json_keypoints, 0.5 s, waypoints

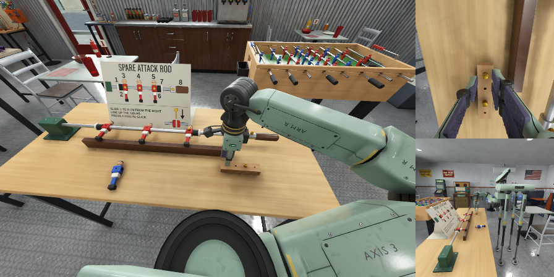R 526 -34 78, -1 0 -100, 100 2 -1, 25. Base. Camera 235 8 493, 67 7 -74, 10 -99 0
{"arm": {"points": [527.2, -34.3, 197.7, 503.6, -34.5, 77.9, 548.7, -33.6, 77.5]}, "base": [0.0, 0.0, 0.000]}

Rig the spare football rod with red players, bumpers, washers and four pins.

{"arm": {"points": [526.9, -35.2, 170.0, 504.1, -35.1, 50.0, 549.2, -34.6, 49.9]}}
